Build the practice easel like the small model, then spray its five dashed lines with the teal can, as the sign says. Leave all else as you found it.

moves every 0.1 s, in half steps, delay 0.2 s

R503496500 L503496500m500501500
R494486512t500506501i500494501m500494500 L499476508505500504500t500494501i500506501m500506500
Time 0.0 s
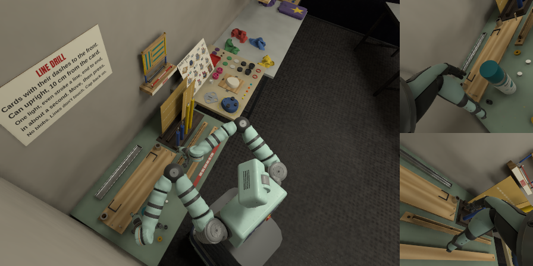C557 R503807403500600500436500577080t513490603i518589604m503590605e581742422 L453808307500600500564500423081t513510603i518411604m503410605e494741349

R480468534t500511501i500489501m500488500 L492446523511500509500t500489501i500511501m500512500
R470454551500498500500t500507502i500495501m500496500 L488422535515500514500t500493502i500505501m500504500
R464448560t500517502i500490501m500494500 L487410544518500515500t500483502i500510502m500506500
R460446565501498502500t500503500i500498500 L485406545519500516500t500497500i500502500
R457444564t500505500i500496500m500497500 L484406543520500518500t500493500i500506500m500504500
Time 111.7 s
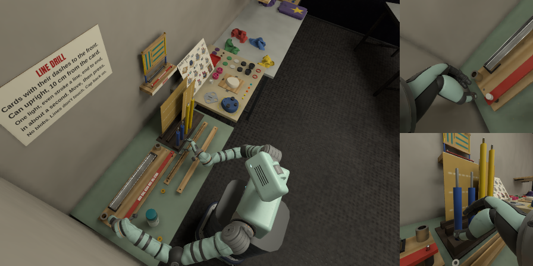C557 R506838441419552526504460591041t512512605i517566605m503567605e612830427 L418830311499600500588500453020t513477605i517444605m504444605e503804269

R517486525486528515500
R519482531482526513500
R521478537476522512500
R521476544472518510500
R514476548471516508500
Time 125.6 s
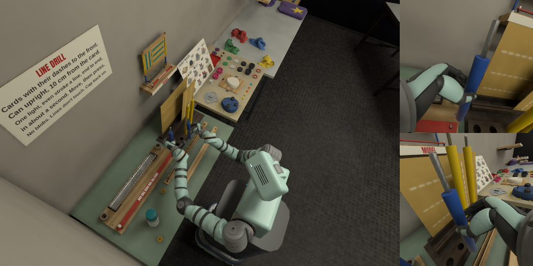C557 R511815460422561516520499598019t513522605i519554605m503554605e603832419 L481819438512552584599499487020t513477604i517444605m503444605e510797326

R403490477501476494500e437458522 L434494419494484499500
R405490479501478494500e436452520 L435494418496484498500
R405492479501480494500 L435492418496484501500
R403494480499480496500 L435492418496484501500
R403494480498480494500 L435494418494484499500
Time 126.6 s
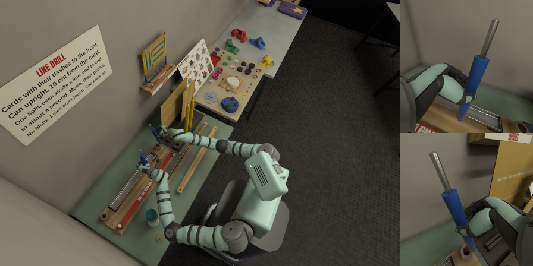C557 R457816447430570488482500598019t513522605i519554605m503554605e566804423 L443817394487560579598497518020t513477604i517444605m503444605e498797295

R500522503 L438492422496484501500e491484467
R504510502 L438492422494482499500e492482471
R504502499500500500500 L438492422494482499500e493482476
R504496499t504523492i498484494 L437492420494484499500e493482480
L438492422494484499500e494482485
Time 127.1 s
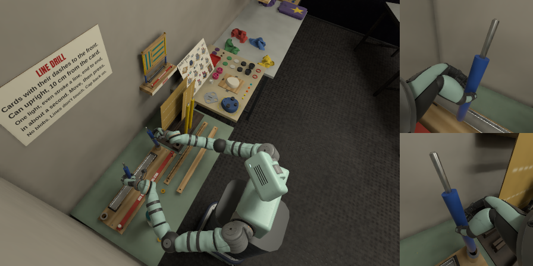C557 R453822446431571486480500598019t513522605i519554605m503554605e563800421 L425816372476564573594498533020t513477604i517444605m503444605e495793284

L438492422496484501500e494480487
L438492422496484501500
L438490422494482499500
L439492423494482499500
L439492423496484501500
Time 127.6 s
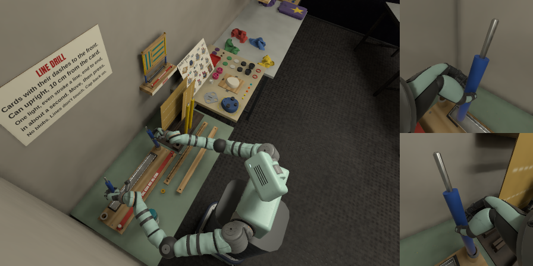C557 R453822446431571486480500598019t514522605i517554605m503554605e563800421 L404816347465568565587498549020t513477604i517444605m503444605e493787278

L441494426496486501500
L454510442496488501500
L471524462496490501500
L489528484
L502522496
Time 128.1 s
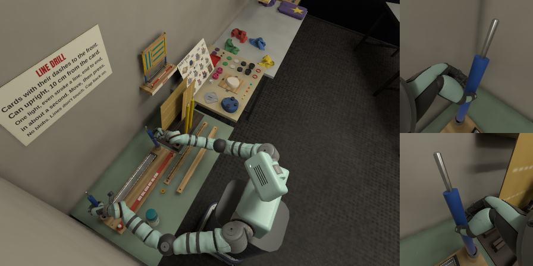C557 R453822446431571486480500598019t514522605i517554605m503554605e563800421 L390818331459570558581500558020t513477604i517444605m503444605e492784280

Rt502523492 L506510501
hold
hold
Lt501479493i500513496
hold
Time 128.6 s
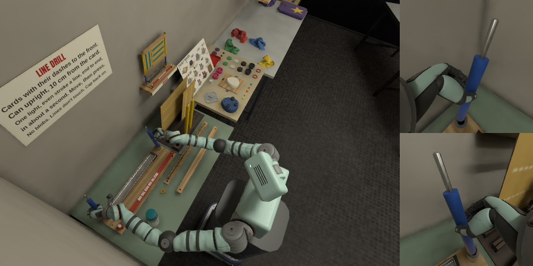C557 R453822446431571486480500598019t514522605i517554605m503554605e563800421 L388823329458571557580500559020t513477604i517444605m503444605e492785284

hold
L508494501
R506496501 L511494505
L508494504
R506494501t501523493
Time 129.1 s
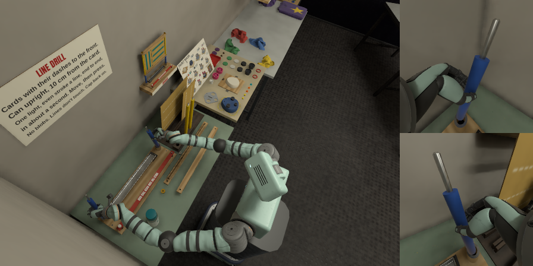C557 R453822446431571486480500598019t513522605i517554605m503554605e563800421 L389822330458571557580500559020t512477604i517444605m503444605e492785283

R506494501
hold
hold
R504496502500500497500 L507494500499500498500
R505496504501500494500 L507496500498500497500
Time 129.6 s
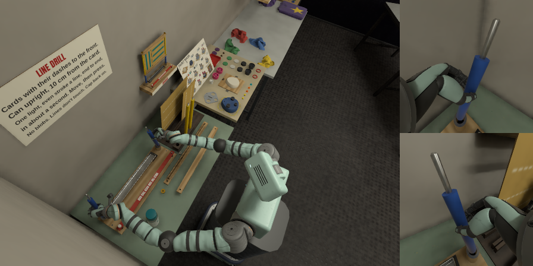C557 R453822446431571486480500598019t512522605i517554605m503554605e563800422 L389822330458571557580500559020t512477604i517444605m503444605e492786284

R506496505
R506498505500500497500 L507494500500500497500
R505500504500500497500 L507498500
R503504500 L504502499
R503506498 L504506499
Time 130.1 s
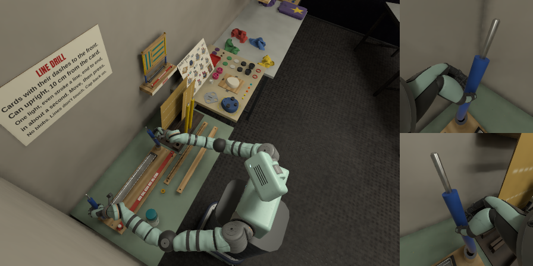C557 R453823448433573486480500598019t512522605i517554605m503554605e562799422 L389823330460572556580499559020t512477604i517444605m503444605e492785284

R504506499 L506504501
R503504500 L505502504
R500500500 L503498505t503479493
R503498500501500504500 L504496502501500502500
R508498501499500508500 L508496497506500505500
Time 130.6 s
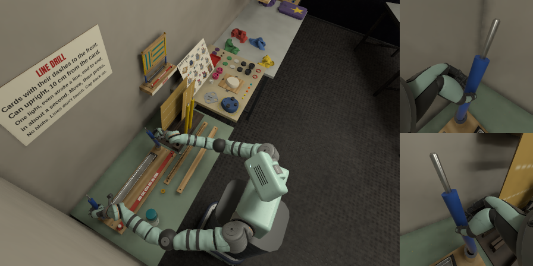C557 R453825447434573486480500598019t512522605i517554605m503554605e562799421 L389825330460572556581498559020t512477604i517444605m503444605e492786286

R519500503496500515500 L515496487512500511500e505514462
R531502505496500522500 L521498478519500513500e511520443
R536504506496500525500 L523502474520500515500
R533504506494500523500 L524504476519500513500
R522502504497500517500 L517502486513500508500
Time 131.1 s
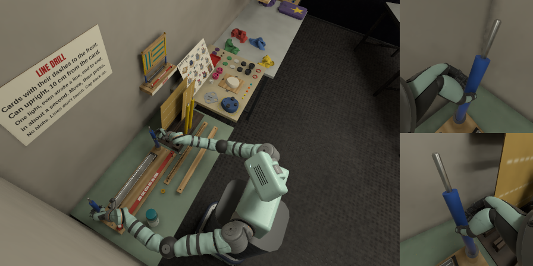C557 R456826448424564485480500598019t513522605i517554605m503554605e567805423 L391826327454562564580499559020t512477604i517444605m503444605e494789278

hold
hold
L503496500
R504498499
R507512500 L506510498501500502500
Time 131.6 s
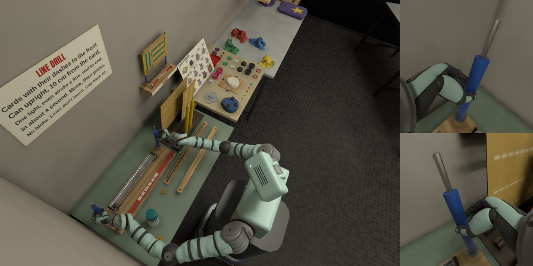C557 R459827449419556484480500598019t513522605i517554605m503554605e574811425 L393827325451555568581498559020t512477604i517444605m503444605e497793271

R508530501500500503500 L508530497502500503500
R507536503498500504500e503504500 L506536498502500503500
R506534501498500504500t501520493i500486495m501496498 L503534498501500504500t503482494i500511497m500506497
R504520502t500509498i500494498m500498499 L504520499t501492498i500505499m500503499
Rt500499500i500501500m500501500 L504504499t500501500i500499500m500499500
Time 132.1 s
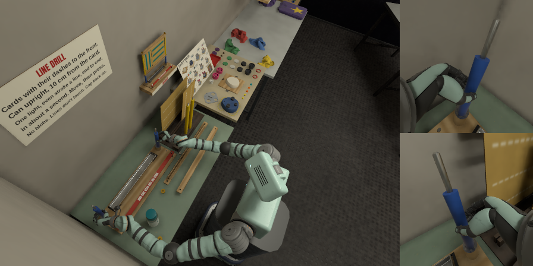C557 R460834449418554483480500598019t513522605i517554605m503554605e575813424 L393834324450553569581499559020t512477604i517444605m503444605e498797273

Rt500499500
Rt500498500i500502500m500502500 Lt499502500i500498500m500498500
Rt500498500i500502500m500503500 Lt500502500i500498500m500497500
Rt500496500i500504500m500505500 Lt500505500i500495500m500495500
Rt500492499i500509500m500510500 Lt500509500i500492500m500492500
